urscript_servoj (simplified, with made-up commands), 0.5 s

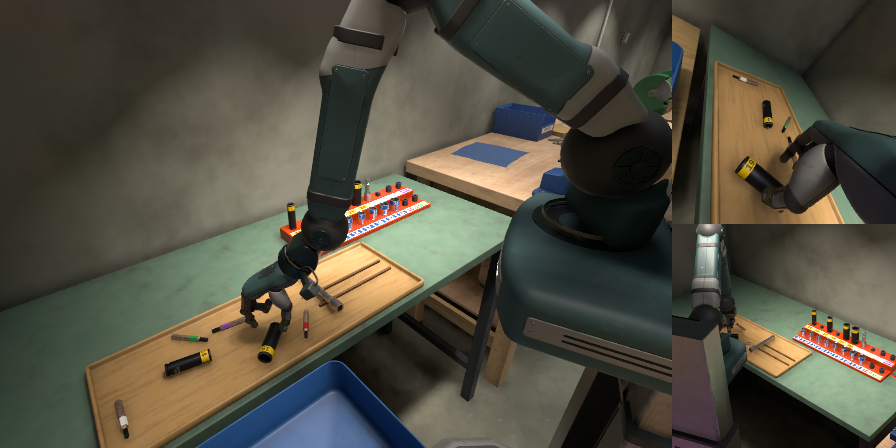R joints -21 46 122 -26 2, 513 189 61, 0 2 -100, 94 33 0, 26, tips 15 18 124, 15 75 126, 6 44 74. Torso joints 758. Base. Camera 147 557 554, 44 -75 -49, -87 -49 -3
servoj([-0.3618, 0.8089, 2.1370, -0.4508, 0.0279])
rq_move(186)
set_thumb([0.015, 0.018, 0.124])
set_index([0.015, 0.075, 0.126])
set_middle([0.006, 0.044, 0.074])
set_torso([0.758])
set_base([0.000, 0.000, 0.0000])

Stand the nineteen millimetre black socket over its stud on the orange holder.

servoj([-0.3532, 0.8243, 2.1324, -0.4615, 0.0480])
set_thumb([0.015, 0.019, 0.124])
set_base([0.000, 0.000, 0.0006])
